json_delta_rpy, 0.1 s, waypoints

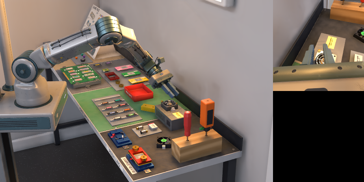R 681 92 125, 60 -56 -57, -68 -73 0, 22. Base. Camera 556 -1690 943, -2 91 -41, 100 1 -3

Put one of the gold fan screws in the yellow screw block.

{"arm": {"position": {"x": 5.9, "y": -5.9, "z": -19.4}}, "base": {"forward": 0.1, "left": 0.0, "turn_left": -0.1}}
